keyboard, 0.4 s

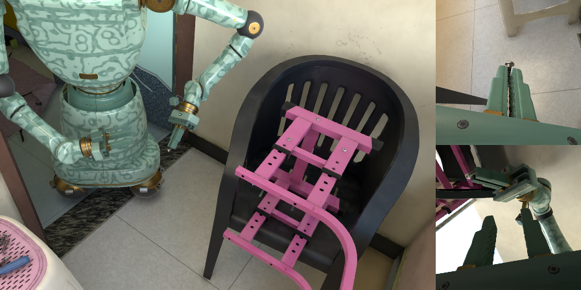R -229 838 922, 95 -18 26, -27 -4 96, 30. L -75 851 914, -33 64 -69, -61 41 67, 4. Camera 1389, 7 67 74, 100 -10 0

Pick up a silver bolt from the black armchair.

R> d24 r5 w6 L> a59 r32 w34 k4 e24 l6
